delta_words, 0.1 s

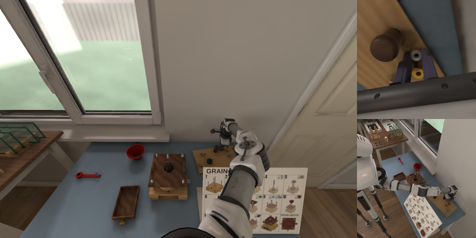R 307 702 591, 0 100 0, 18 0 98, 19. Base. Camera 722, 0 60 80, 100 0 0

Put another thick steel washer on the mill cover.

R up 14 close 19 B500500500
